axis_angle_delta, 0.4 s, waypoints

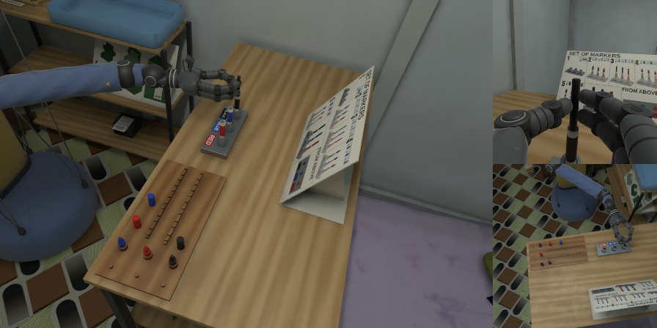R 903 206 155, 98 18 2, 18 -98 1, 6, tips 0 -15 176, 15 14 178, -15 14 178. Base. Camera 1149 -723 886, -12 64 -76, 96 28 8

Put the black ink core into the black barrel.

position: 0.0 -0.1 -1.0; rotation: -0.45 0.86 -0.24 0.1; gripper: 0.0; thumb: 0.0 0.7 -0.3; index: 0.0 -0.5 -0.2; middle: 0.0 -0.5 -0.2
base: 0.0 0.0 0.0
